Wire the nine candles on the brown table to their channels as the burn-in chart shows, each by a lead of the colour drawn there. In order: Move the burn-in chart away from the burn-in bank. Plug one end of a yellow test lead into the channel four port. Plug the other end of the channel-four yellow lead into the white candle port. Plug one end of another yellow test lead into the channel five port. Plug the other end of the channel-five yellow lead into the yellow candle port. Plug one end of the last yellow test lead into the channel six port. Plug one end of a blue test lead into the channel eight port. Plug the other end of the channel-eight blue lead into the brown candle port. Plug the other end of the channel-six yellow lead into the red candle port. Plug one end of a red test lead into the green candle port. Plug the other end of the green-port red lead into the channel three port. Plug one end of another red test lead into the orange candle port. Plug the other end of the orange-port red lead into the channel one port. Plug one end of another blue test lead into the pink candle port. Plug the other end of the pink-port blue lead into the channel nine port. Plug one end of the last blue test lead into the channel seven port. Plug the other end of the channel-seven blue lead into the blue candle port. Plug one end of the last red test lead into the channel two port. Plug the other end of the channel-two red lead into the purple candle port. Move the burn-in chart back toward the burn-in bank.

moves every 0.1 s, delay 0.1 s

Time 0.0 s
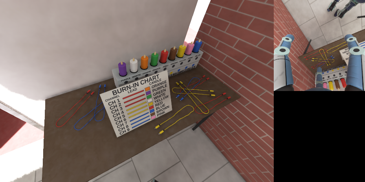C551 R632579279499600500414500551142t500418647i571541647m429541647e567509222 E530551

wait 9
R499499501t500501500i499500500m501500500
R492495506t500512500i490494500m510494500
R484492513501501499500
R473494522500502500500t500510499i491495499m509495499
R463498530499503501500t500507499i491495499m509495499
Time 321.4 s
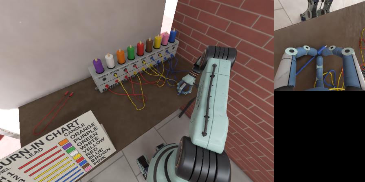C554 R588675371457581459411471536014t500485632i513508632m488508632e583570337 E472554

Rt500504501i496498500m504497500
R499503499t500499501i499500500m500499500
Rt500502498i495498496m504497496
R499503499
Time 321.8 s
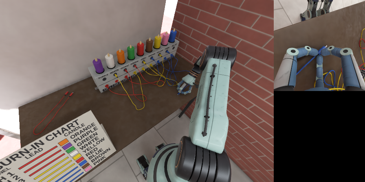C554 R588675371457581459411471536009t500487633i512506633m490507633e583570337 E472554

R499500499i496498498
R499496499t500503499m503497498
R500492500500500501500i499499501
R500488500t500504498i499499500m504497498
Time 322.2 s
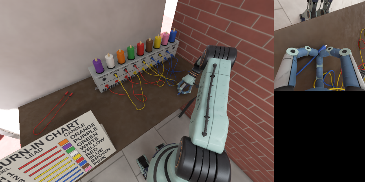C554 R587674370456580459412470536005t500488632i508505630m491506631e583570336 E472554

R500485500t500504497i498498499m505496497
R500483500t500505497i497497498m506495496
R501482500t500506497i496497498m506494495
R501484500t500506496i496498498m507494494
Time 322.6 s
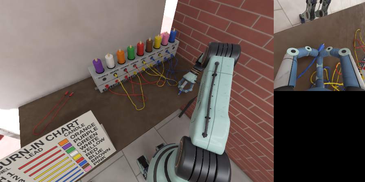C554 R587668371456580459412470536003t500489631i507503630m492506632e582566335 E472554

R500491500t500506497i494497497m508494494
Rt500507496i493497496m509494493
Ri493497495m510493492
Rt500508495i492496495m511492492
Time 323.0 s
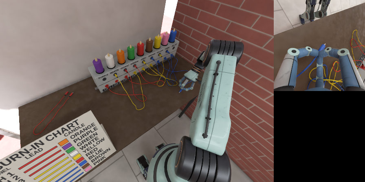C554 R587664371456580459412470536001t500490632i505503630m492506632e582563334 E472554

R500500500t500509494i492496494m512492490
Ri491495494
R500494500t500510493i490495492m513491488
R500482501
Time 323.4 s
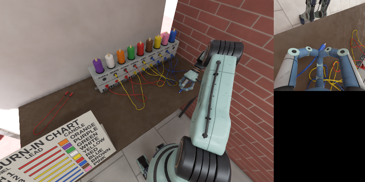C554 R587664371456580459412470536001t500490632i505502630m492506633e582563334 E472554

R501469503500501500500t500511492i489494491m515490487
R501457506501504501500
R503451514502509501500t500512491i487493490m516489486
R505449524504515502500
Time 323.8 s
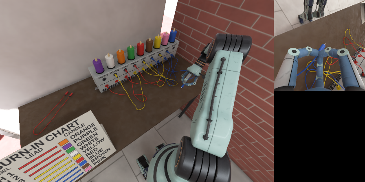C554 R588649373454580462414469540001t500490632i505502630m492506633e581556331 E472554

R507456532505520503500t500514490i486493489m517489484
R508467538506525503500i486492488m518488483
R508479541507527504500t500515489i485492487m519488482
R507488542508527504500t500515488i484491486m520487481
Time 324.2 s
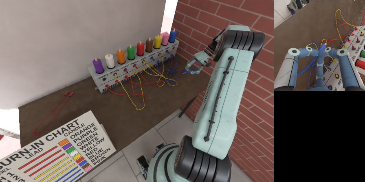C554 R590632388443581485431463562001t500490633i505502630m492506633e584552327 E472554

R507494542508527503500t500516488i484491485m520487480
R507498542508527503500t500516487i483491484m521486479
R507502543508527504500
R507506544508528504500t500517486i482490483m522486477
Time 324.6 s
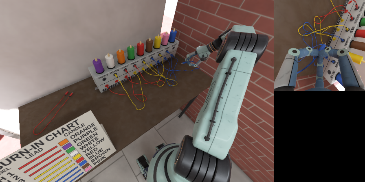C554 R593629407440578517461453579000t500490633i505502630m493506634e587553327 E472554

R507508544508528503500
R506510544508528503500
R505513545508528503500
R504515546508528502500
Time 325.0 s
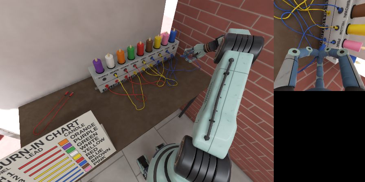C554 R596632425447573544492444582000t500490633i505502630m493506634e586554328 E472554

R503517547508528502500
R501520549508528503500
R499521549507525502500
R496521545506521501500
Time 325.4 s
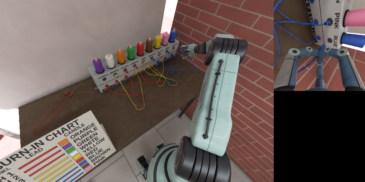C554 R598639448470564571530436570000t500490633i505502630m493506634e582560333 E472554

R493518537504515501500
R492512526
R494507515501503500500
R497504506t500516487i483490485m521486479
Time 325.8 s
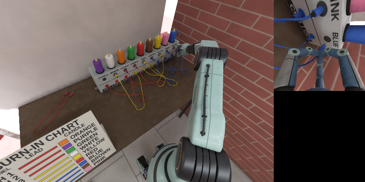C554 R596645463482561577542433562000t500490633i505502630m493506634e578572339 E472554

Rt500513490i487493489m517488484
hold
R500501500501500500500
hold
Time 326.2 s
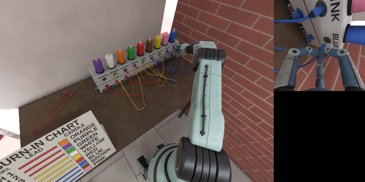C554 R595646463483560578543433561000t500490633i505502630m493506634e577574340 E472554

hold
hold
R498499504498501498500
R496499507497502497500
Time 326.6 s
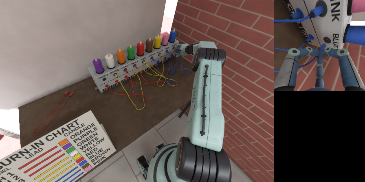C554 R595646464483560578543433561000t500490633i505502630m493506634e577574340 E472554

R496500507
R497500506
R496499506
R495500506499500500500
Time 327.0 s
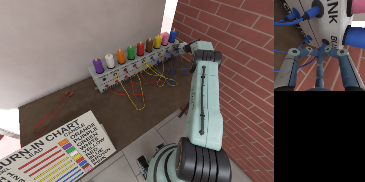C554 R594645466486562577542433561000t500490633i505502630m493506634e576577341 E472554

hold
Rt500515489i485492487m519487482
Rt500517487i483491484m521486479
Rt500518485i481490482m522485476
hold
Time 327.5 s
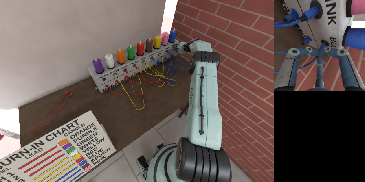C554 R593646467486563576542434562000t500490633i505502630m493506634e575579342 E472554

R497499504
R495499506
R494500507
R493500509
hold
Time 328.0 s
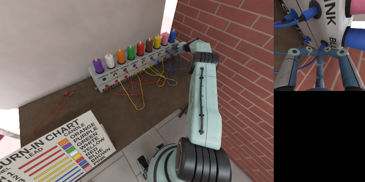C554 R593645468486563576542434562000t500490633i505502630m493506634e575580342 E472554

hold
R495501504
R496501502
R497501501
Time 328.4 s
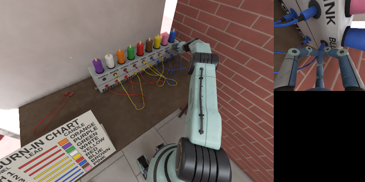C554 R593645469486563576542434562000t500490633i505502630m492506634e575580342 E472554

R498500500
hold
hold
R497501501
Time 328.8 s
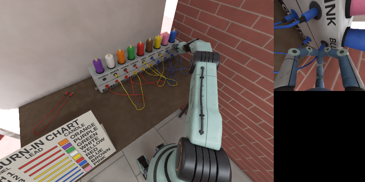C554 R593645468486563576542434562000t500490633i505502630m492506634e575579341 E472554

R496501500
R496500502
R495500505
R494500507
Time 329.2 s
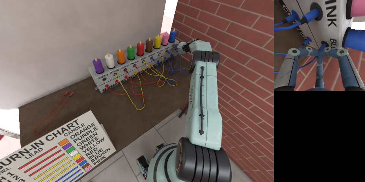C554 R592646468486563576542434562000t500490633i504502630m492506634e575579342 E472554

R493500508
hold
hold
R497500502
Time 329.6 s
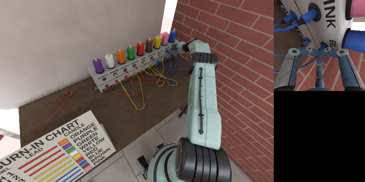C554 R592646469486563576542434562000t500490633i504502630m492505634e575581342 E472554

R499500499
R500500498
R501500498
R501500498
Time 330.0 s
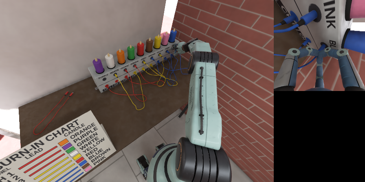C554 R592646468486563577542434562000t500490633i504502630m492506634e575579341 E472554

Rt500517486i483491484m521486478
R501499499i482490483m522486477
Rt500518486i481489482m523485476
hold
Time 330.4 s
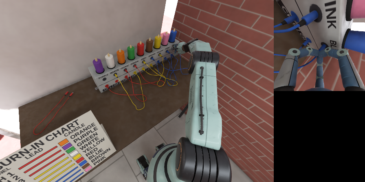C554 R592646468486563577542434562000t500491633i504502631m493506634e575579341 E472554

Rt500518485
hold
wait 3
Rt500518485i480489481m523485475
Ri481489481m523485476
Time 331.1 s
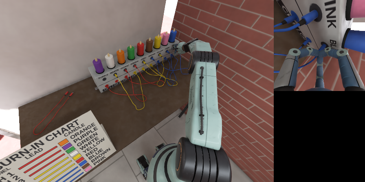C554 R592646468486563577542434562000t500491633i504502631m493506635e575579341 E472554

R500499500t500510490i489494488m515489483
Rt500497497i503502497m501498493
R501499497t500489501i512507501m491503498
R504498492t500488501m489504499
R505494488i509506503
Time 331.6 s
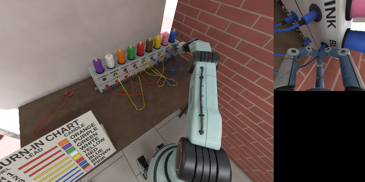C554 R592646467486563576542434562005t500487632i508504629m491506631e575578341 E472554

R504492485t500498499m496502501
R501488483498500500500
R497486480497501501500
R489483473495502503500
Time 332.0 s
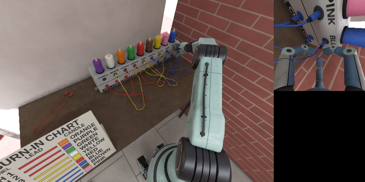C554 R594643462486563577542434562024t500479633i516510632m483510632e575568339 E472554

R480482467494504505500
R470484462494508508500
R463488460494511510500
R459493459493513511500
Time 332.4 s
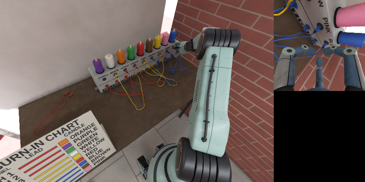C554 R588636450486567573549440564024t500480632i517510632m483510632e569550331 E472554

R458496460493515512500
R457499461493516511500
R456502462493517510500
R455504462493517509500
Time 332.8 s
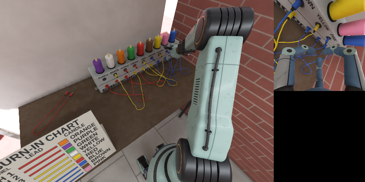C554 R568633430491572569573457554024t500480632i517510632m483510632e557534321 E472554

R454506463493517506500
R454509464494518501500
R456512464495519498500
R461513466497516499500
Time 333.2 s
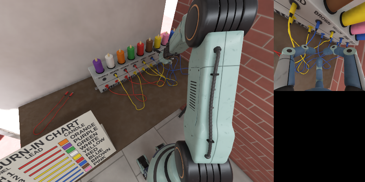C554 R549635414502577564588468536023t500480632i517510632m483510632e545526312 E472554

R467513472498512501500
R476510480498508502500
R484508487498504502500
R492504494
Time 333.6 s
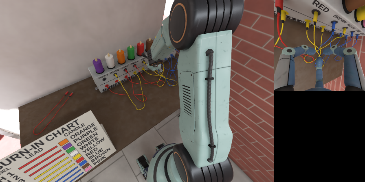C554 R536639403514579560593468520023t500480632i517510632m483510632e536524309 E472554

hold
hold
hold
R499497501
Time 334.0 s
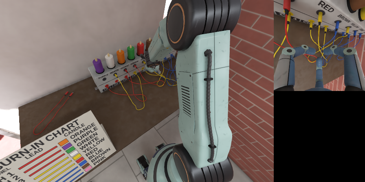C554 R533640401514580558594470519023t500480632i517510632m483510632e535524308 E472554

R499488502e500489501
R499480502501501500500e499479503
R499477503e499474506
R499486501499500500500e499478508
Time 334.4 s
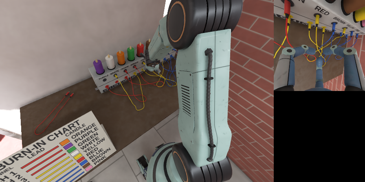C554 R533638402514579559594470518023t500480632i517510632m483510632e534523309 E472554

R501494498e500487506
R502502497
hold
R501498498
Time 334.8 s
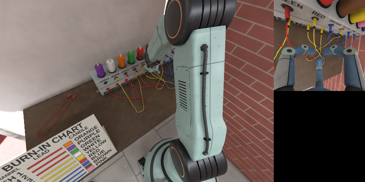C554 R533642401514580558594470518023t500480632i517510632m483510632e535523311 E472554

hold
R499500501
B500501500
B500504500
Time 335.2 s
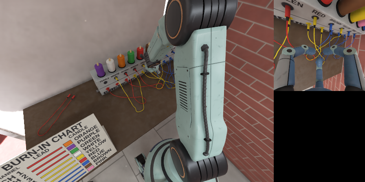C554 R533641401514580559594470518023t500480632i517510632m483510632e534523311 E472554

B501509500
B501513500
B501518500
B501521500
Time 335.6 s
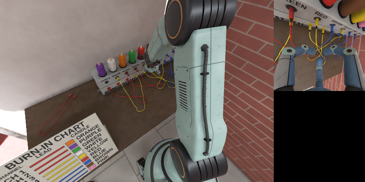C554 R533641401514580559594470518023t500480632i517510632m483510632e534523311 E472554

B501525500
B501528500
B501531500
B502533500
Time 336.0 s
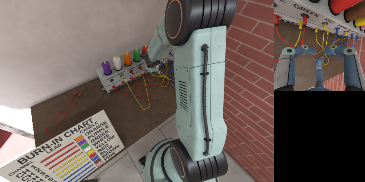C554 R533641401514580559594470518023t500480632i517510632m483510632e534523311 E472554

B502535500
B502536500
B502537500
B502538500
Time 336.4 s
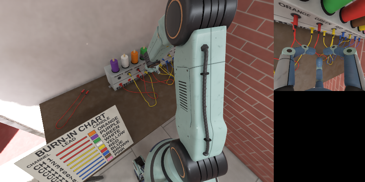C554 R533641401514580559594470518023t500480632i517510632m483510632e534523311 E472554

B502538500
B502537500
B501536500
B501535501
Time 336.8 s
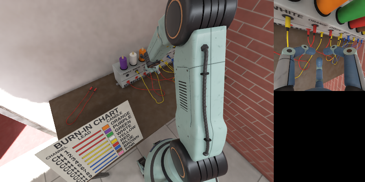C554 R533641401514580559594470518023t500480632i517510632m483510632e534523311 E472554

B502533501
B502529500
B501526499
B501523500
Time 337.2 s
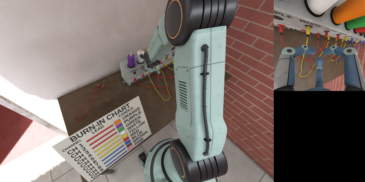C554 R533641401514580559594470518023t500480632i517510632m483510632e535523312 E472554

B501520500
B501516500
B500512500
B500507500
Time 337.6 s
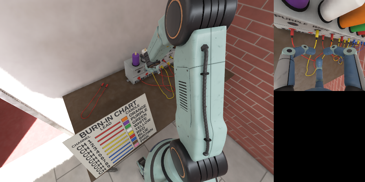C554 R533641401514580559594470518023t500480632i517510632m483510632e535523312 E472554

B500503500
hold
hold
hold
